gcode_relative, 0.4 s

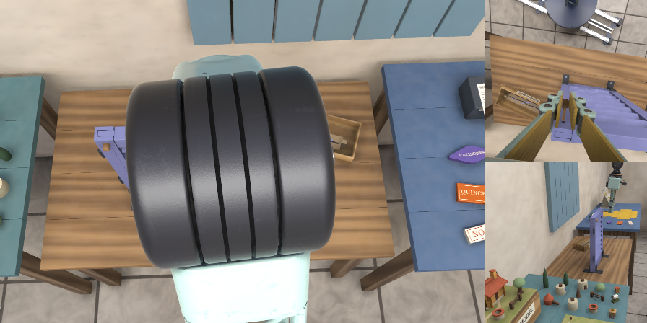R 621 -62 403, 11 -2 -99, 18 98 0, 14. Camera 215 -14 1428, 36 -8 -93, -22 -98 0

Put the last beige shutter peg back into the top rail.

G91 G1 X3.3 Y0.2 Z-0.1 A0.0 B0.0 C0.0 S0.0
